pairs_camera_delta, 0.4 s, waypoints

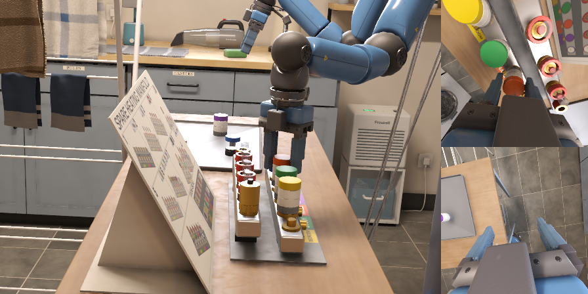R 81 -321 2179, -39 89 25, 2 -26 96, 94. L 122 35 1325, -5 96 26, -80 -19 57, 49. Base. Camera 1338, 5 -96 -27

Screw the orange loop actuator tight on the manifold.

R: position x=+0 y=+0 z=+0 | L: position x=+0 y=+1 z=+0 rotation rx=+2.4 ry=-49.1 rz=-13.6 | base forward=+0 left=+0 turn_left=+0.0
